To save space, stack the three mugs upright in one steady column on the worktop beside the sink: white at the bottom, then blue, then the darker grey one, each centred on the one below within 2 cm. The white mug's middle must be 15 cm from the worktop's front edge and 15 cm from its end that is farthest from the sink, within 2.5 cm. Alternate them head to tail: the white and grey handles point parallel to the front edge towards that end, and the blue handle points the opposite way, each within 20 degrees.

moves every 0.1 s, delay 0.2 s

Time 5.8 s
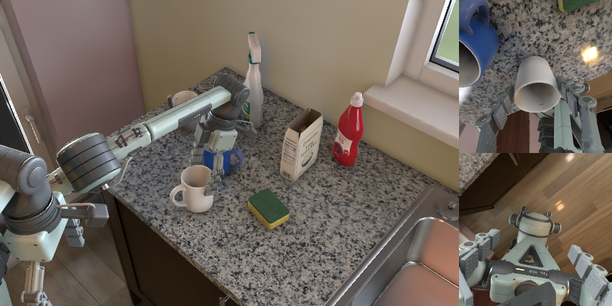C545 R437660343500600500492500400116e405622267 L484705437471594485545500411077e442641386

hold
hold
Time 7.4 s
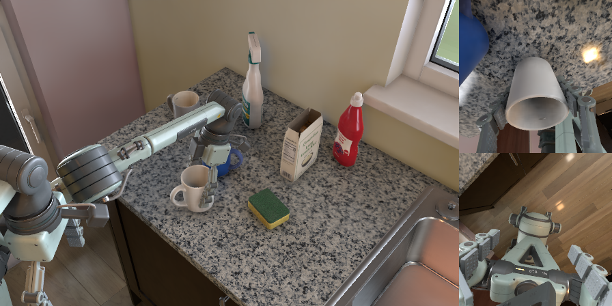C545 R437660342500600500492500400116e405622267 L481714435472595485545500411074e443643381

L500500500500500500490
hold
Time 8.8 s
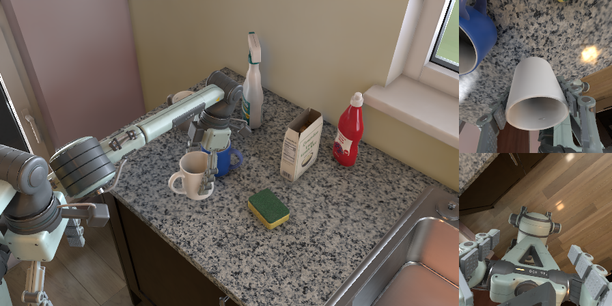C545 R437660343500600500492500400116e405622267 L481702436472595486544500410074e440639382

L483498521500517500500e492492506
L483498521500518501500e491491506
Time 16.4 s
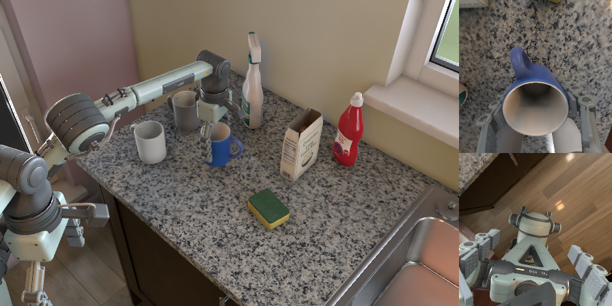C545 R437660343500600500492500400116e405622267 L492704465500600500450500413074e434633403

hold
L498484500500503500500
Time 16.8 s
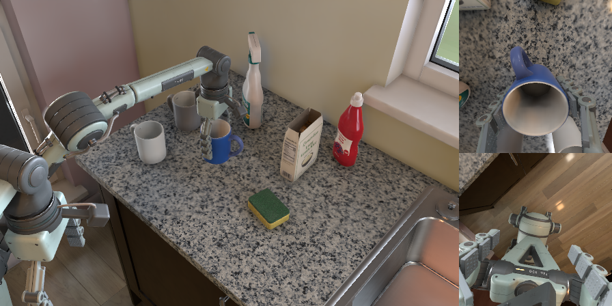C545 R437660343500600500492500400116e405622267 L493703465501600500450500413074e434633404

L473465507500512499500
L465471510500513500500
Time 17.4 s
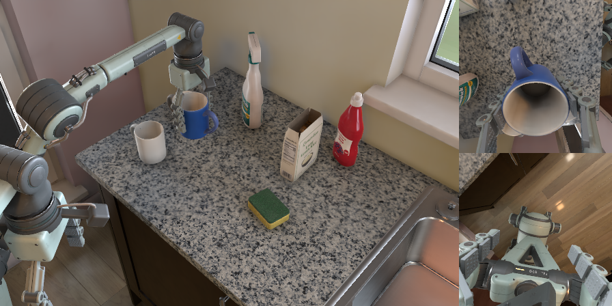C545 R437660343500600500492500400116e405622267 L477684470502600499431501428074e423625403

L455493512500513501500e491495493
L461498511500509501500e500499492
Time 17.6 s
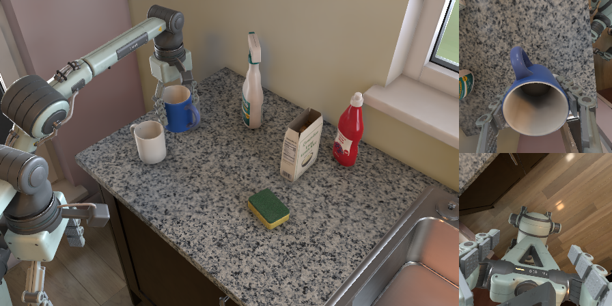C545 R437660343500600500492500400116e405622267 L466681472502600499424501435074e419622401

L469501509500506500500e505502493
L483502505
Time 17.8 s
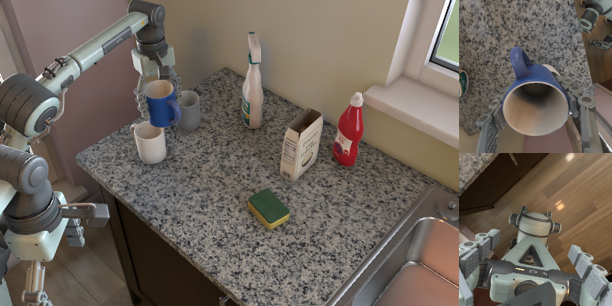C545 R437660343500600500492500400116e405622267 L456680475502600499418501443074e416621400

hold
L500499500501500501500
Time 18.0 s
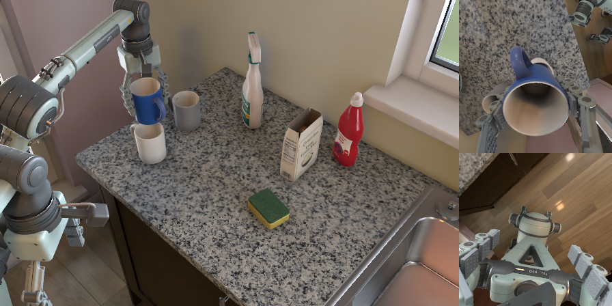C545 R437660343500600500493500400116e405622267 L449680477502600499415501447074e417621398

hold
L501501499
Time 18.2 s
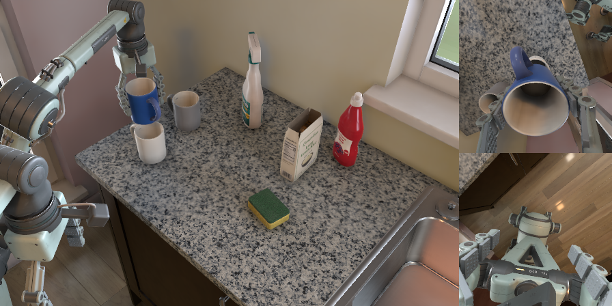C545 R437660343500600500492500400116e405622267 L448681478502600499415501447074e417621398

L501510498
L502520498500500501500
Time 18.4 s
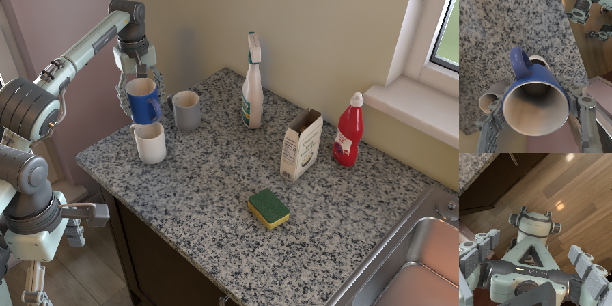C545 R437660343500600500492500400116e405622267 L448681478501600500415501447074e417621398

L502524499
L501521499
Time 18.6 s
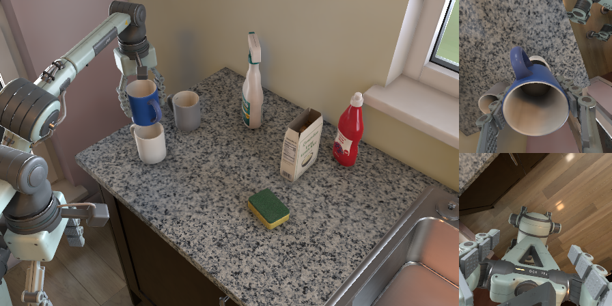C545 R437660343500600500492500400116e405622267 L448683477501600500415501447074e418622397

L500513499
L500507500500500500527
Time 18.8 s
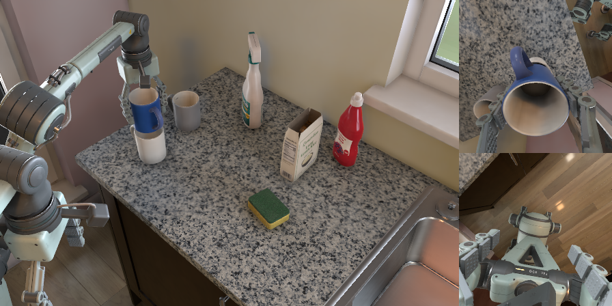C545 R438660343500600500492500400116e405622267 L448689477500600500415500447074e420623397

L500503500
hold
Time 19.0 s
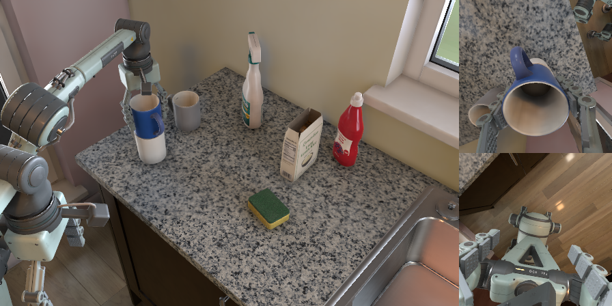C545 R437660343500600500492500400116e405622267 L448692477501600500415500447074e421623397

L501501500
hold
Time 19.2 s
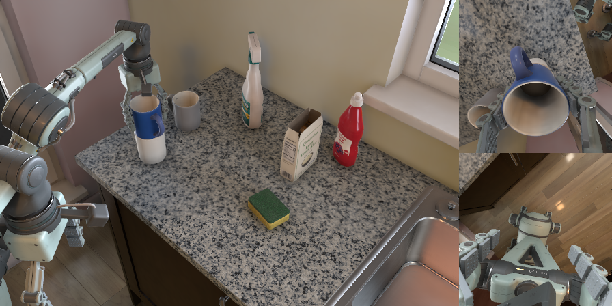C545 R437660342500600500492500400116e405622267 L448693477500600500415500447074e421624397

hold
hold
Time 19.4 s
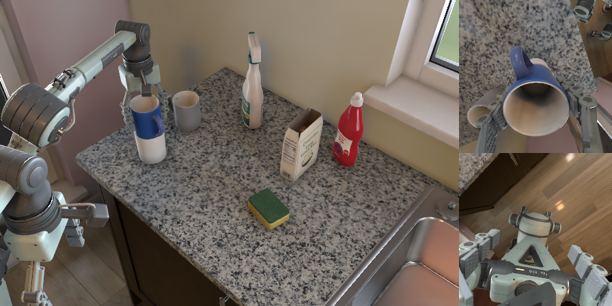C545 R437660343500600500492500400116e405622267 L449693477500600500415500447079e421624397

hold
hold
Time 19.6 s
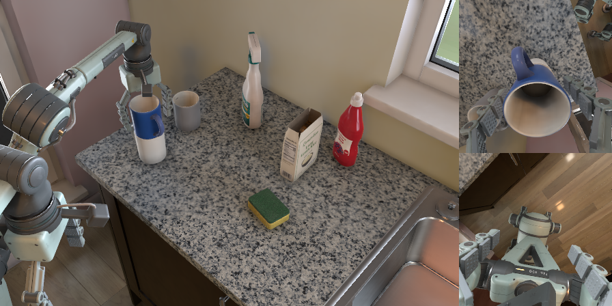C545 R437660343500600500492500400116e405622267 L449693477500600500415500447102e421624397

hold
L499483500e494497501
L500465500e491495502
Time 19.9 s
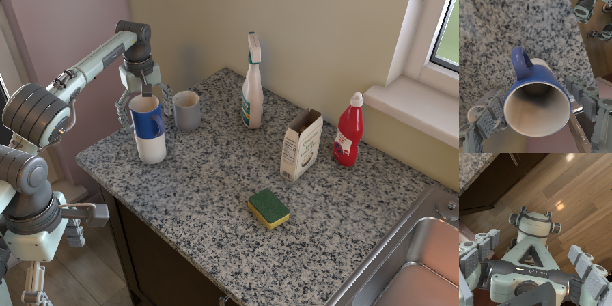C545 R437660343500600500492500400116e405622267 L449693477500600499415500447101e421624397

L500454503e492495507
L500454510500499500500e493497515
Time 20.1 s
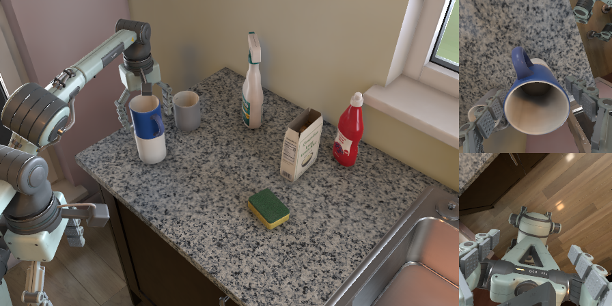C545 R438660343500600500492500400116e405622267 L449690477500600499415500447101e420623397

L500467526500498500500e497502531
L502484541500498500500e502508545
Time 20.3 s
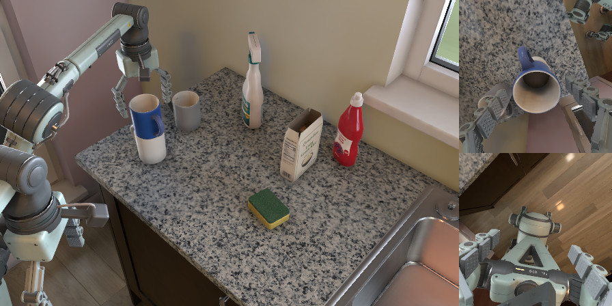C545 R437660342500600500493500400116e405622267 L449680477500600500415500447101e418622398

L507504548500497500500e507514549
L513519547500497500500e511520548
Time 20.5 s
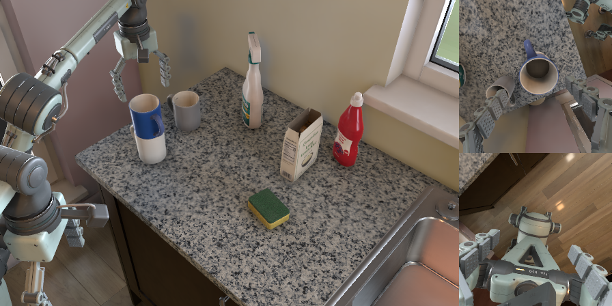C545 R437660342500600500492500400116e405622267 L449671482500600500416500446101e418622404

L523526539500498500500e515525542
L532530531501498500500e518528535
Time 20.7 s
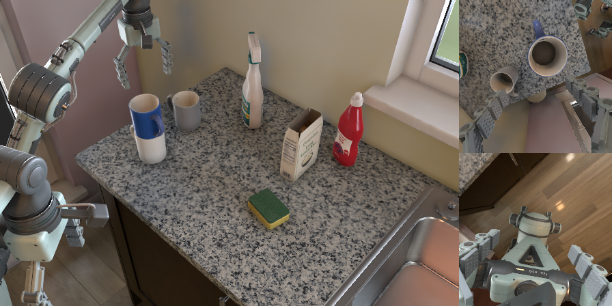C545 R437660343500600500492500400116e405622267 L450671493500600500417500444101e419625415

L537533524501497500500e520529529
L536535519e519529524
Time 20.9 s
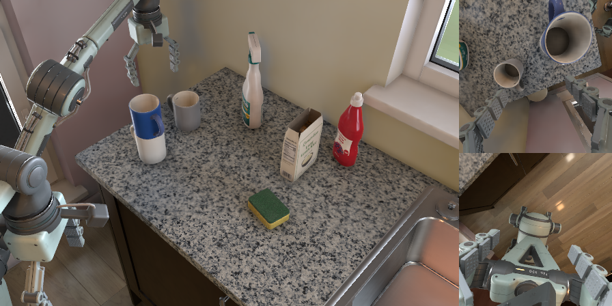C545 R437660343500600500492500400116e405622267 L454677502500600499418499443101e422631425

L526536513501498499500e515522514
L516534508e511514505
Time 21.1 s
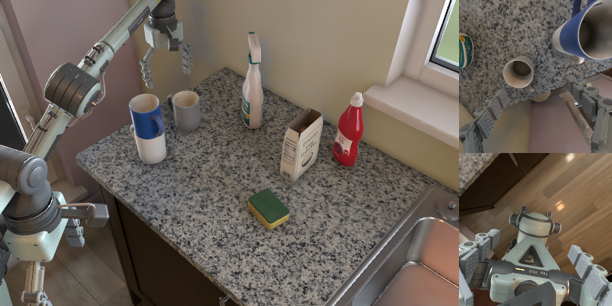C545 R437660343500600500493500400116e405622267 L462684507499600499419499441101e427638432

L507520503
L502506501
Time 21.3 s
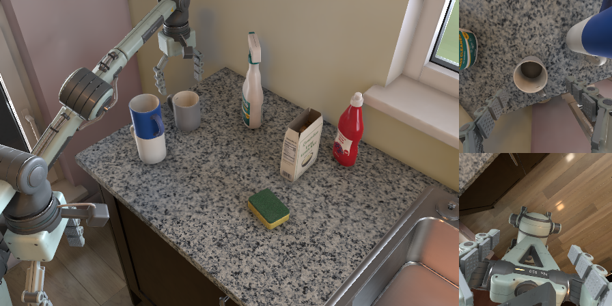C545 R437660343500600500492500400116e405622267 L468692510499600499420499440101e430643436

hold
hold
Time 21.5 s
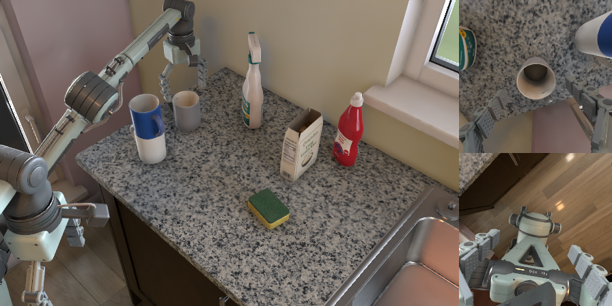C545 R438660343500600500492500400116e405622267 L470697511499600500420499440101e431645436

L500511498
L500522497
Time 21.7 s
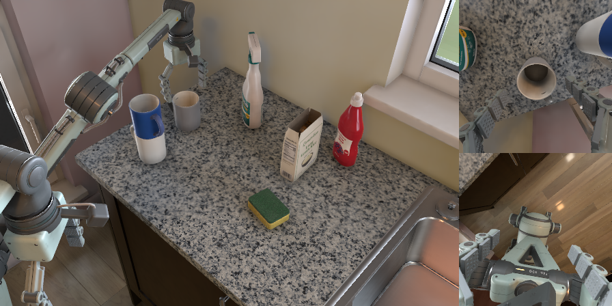C545 R437660342500600500492500400116e405622267 L470696511500600500420500440101e431645436

L501529497
L501532498
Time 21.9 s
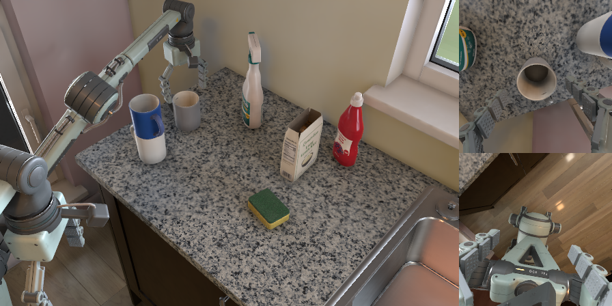C545 R437660343500600500492500400116e405622267 L470698511500600500420500440101e432644435

L500528499
L500521500500500500460
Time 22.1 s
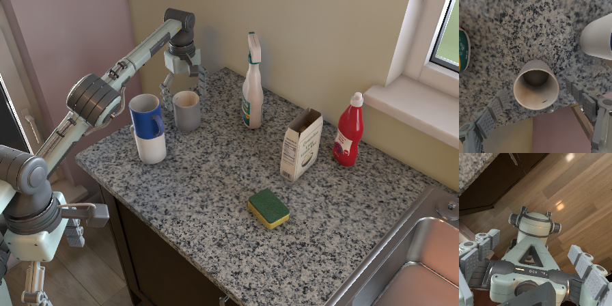C545 R437660343500600500492500400116e405622267 L471705510500600500420500440101e434645433

L500512500500500500460
L500506500500500500460
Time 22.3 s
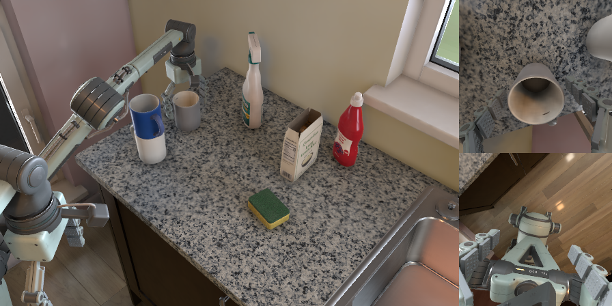C545 R437660343500600500492500400116e405622267 L470710510500600500420500440101e435646432

hold
hold
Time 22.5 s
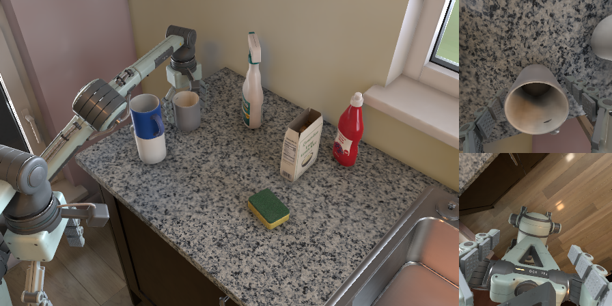C545 R437660343500600500492500400116e405622267 L471715510500600500420500440101e436647432

L499500500500500500460
L500500500500500500460
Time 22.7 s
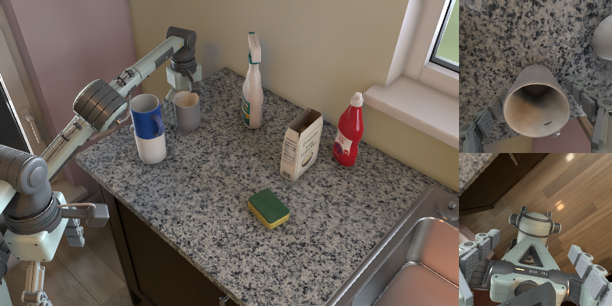C545 R437660343500600500492500400116e405622267 L471715510500600500420500440098e436647432

L500499501500500500460
L500499501500500500490
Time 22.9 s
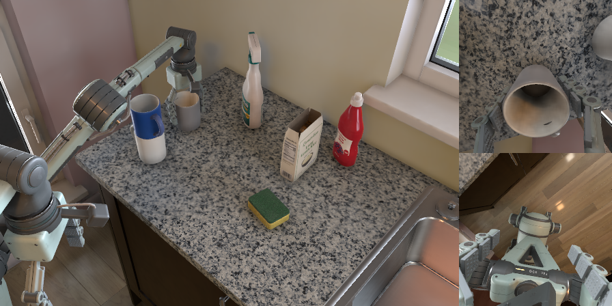C545 R437660343500600500492500400116e405622267 L470715510500600500420500440075e436647432

L500499500500500500490
L500499499500500500490
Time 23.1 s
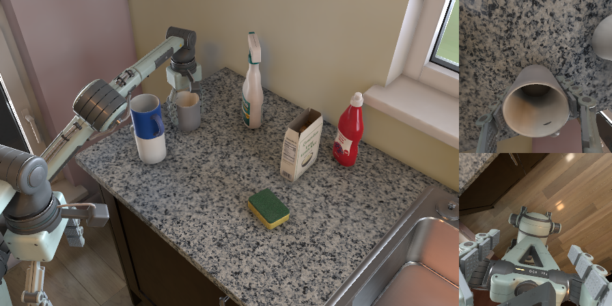C545 R437660343500600500492500400116e405622267 L471715510500600500420500440074e436647432

hold
hold
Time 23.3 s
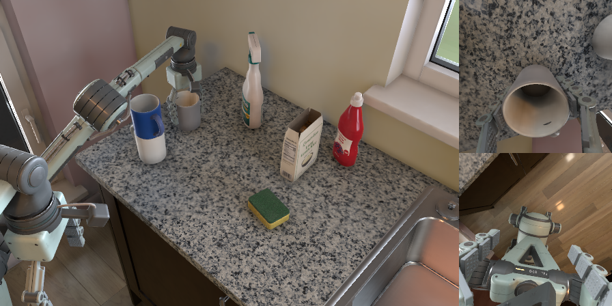C545 R437660343500600500492500400116e405622267 L471715510500600500420500440074e436647432

L500499500
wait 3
L500487500e494495502
L500475500
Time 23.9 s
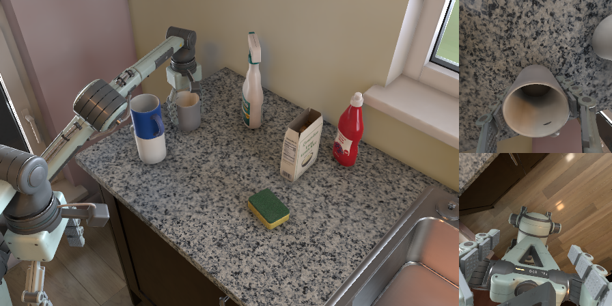C545 R437660343500600500492500400116e405622267 L471715510500600500420500440074e436647432

L499471500
L499473500
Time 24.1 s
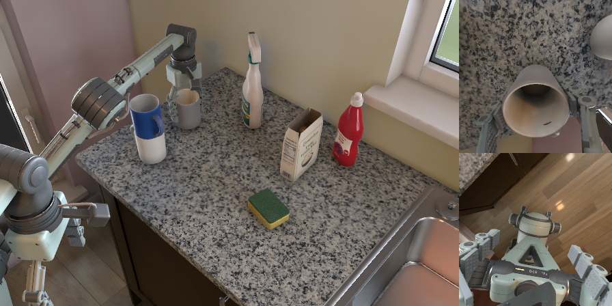C545 R438660343500600500492500400116e405622267 L471712510500600500420500440074e435646433

L500483499
hold
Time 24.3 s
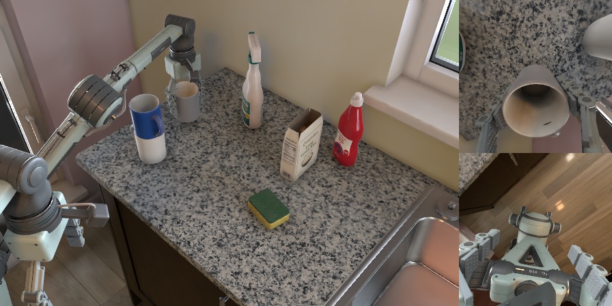C545 R437660343500600500492500400116e405622267 L470706510500600500420500440074e434645433

hold
hold
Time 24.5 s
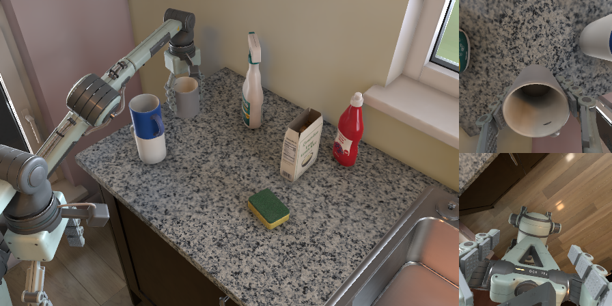C545 R437660343500600500492500400116e405622267 L470703510500600500420500440074e433644433

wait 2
L497485497
L494470492
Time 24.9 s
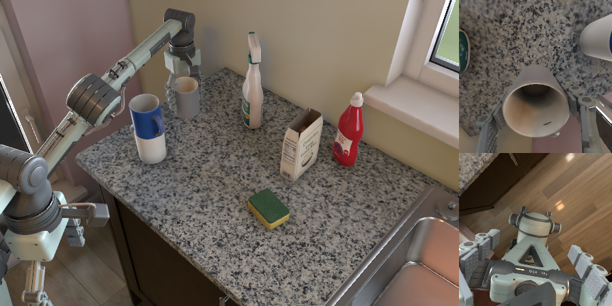C545 R437660343500600500492500400116e405622267 L470703510500600500420500440074e433644433

L491458488
L490454487
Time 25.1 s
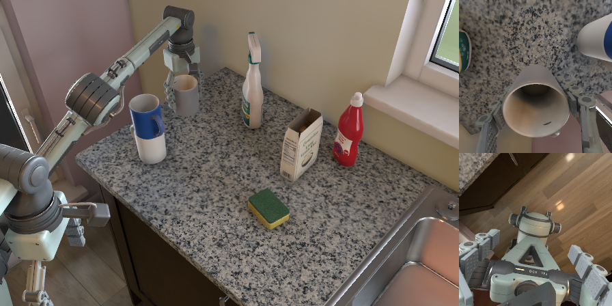C545 R438660343500600500492500400116e405622267 L470699509500600500420500440074e433644433

L490454488500501500500e487486495
L490454487e486487497
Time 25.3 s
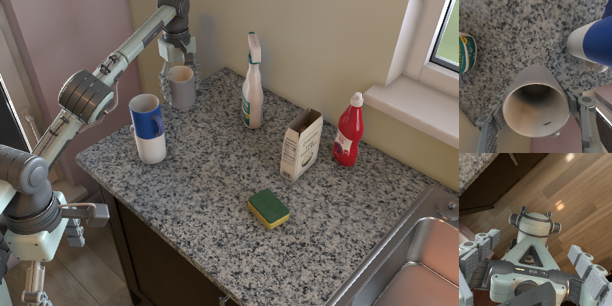C545 R437660343500600500492500400116e405622267 L468692507500600500420500440074e431640431

L489454486500501501500e487490496
L488456483e488490494
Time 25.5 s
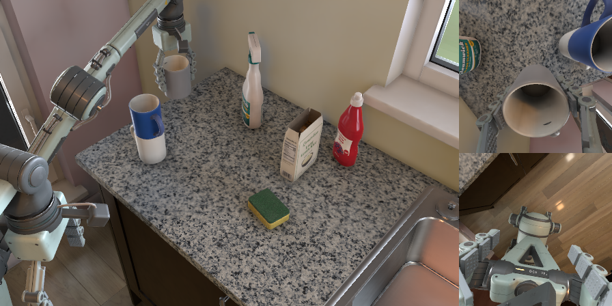C545 R437660343500600500492500400116e405622267 L465679504500600500420500440074e428637430

L485461478
L481468472
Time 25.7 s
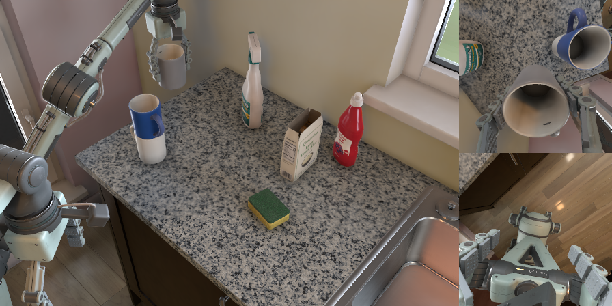C545 R437660343500600500492500400116e405622267 L463669500500600501419500441074e425634429

L478479464501501500500
L477491460
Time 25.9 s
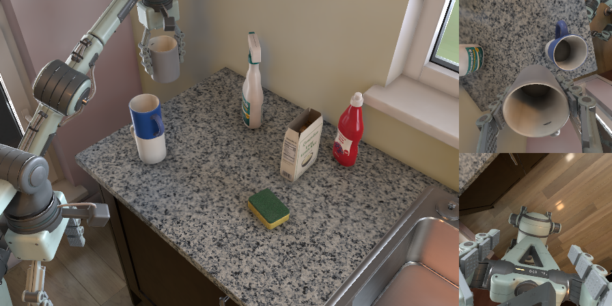C545 R437660343500600500492500400116e405622267 L459661495500600500419500441074e422631426

L480499464e489484456
L484504473e490490468
